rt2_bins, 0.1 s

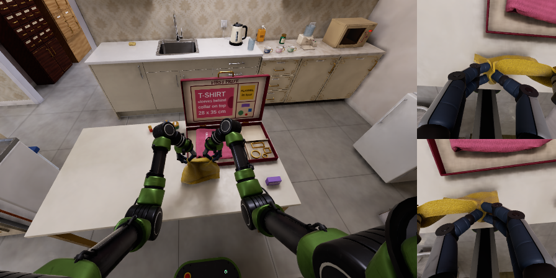R 609 -84 207, 0 0 -100, -1 -100 0, 0, tips 0 -15 143, 12 -1 145, -12 0 145. L 611 62 207, 0 0 -100, -1 -100 0, 0, tips 0 16 143, 12 -2 147, -12 -1 145. Base. Head -6 49. Camera 113 -8 937, 65 -7 -75, -10 -100 0

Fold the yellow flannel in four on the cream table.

0 124 128 126 128 128 128 255 128 128 128 128 128 128 128 128 128 124 128 126 128 128 128 255 128 128 128 128 128 128 128 128 128 128 128 128 128 128
